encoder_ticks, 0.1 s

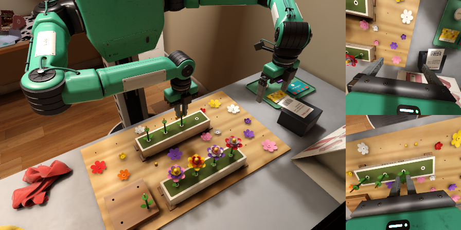R joints 87 14 -96 104 -95 84 -90, 485 37 127, -1 -1 -100, 0 100 -1, 17. L joints 94 50 -94 92 93 -89 42, 634 316 205, 0 0 -100, 0 100 0, 110. Torso joints 643. Base. Camera 1005 -261 709, -64 32 -70, 49 87 -5
3036,2213,950,3232,972,3004,1024,17,3123,2622,974,3096,3103,1036,2522,110,643,0,0,2048

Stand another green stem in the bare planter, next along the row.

3036,2215,950,3237,968,3002,1028,32,3123,2621,974,3096,3103,1036,2522,110,643,0,0,2048
